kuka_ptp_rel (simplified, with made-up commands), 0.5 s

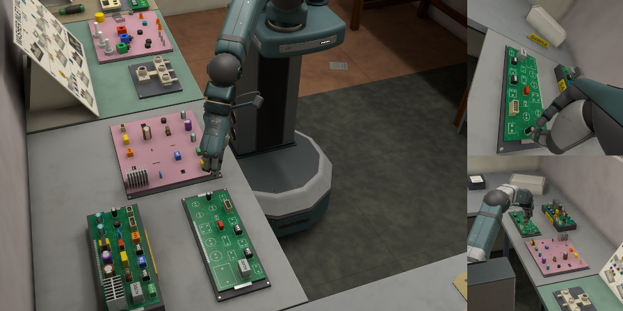R joints 38 48 68 27 -1, 644 -432 94, 0 -1 -100, 80 -60 0, 0, tips 15 35 123, 17 54 124, 7 43 68. Torso joints 541. Base. Camera 1462 -667 909, -70 24 -67, 33 95 0

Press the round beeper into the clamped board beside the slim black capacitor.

PTP_REL {A1 9.10, A2 -13.35, A3 23.80, A4 -10.64, A5 -1.51}
GRIP(14.1)
SET_thumb({thumb_x 0.1, thumb_y -2.9, thumb_z 0.5})
SET_index({index_x -0.2, index_y 3.8, index_z 0.3})
SET_middle({middle_x 0.0, middle_y 0.2, middle_z 2.0})
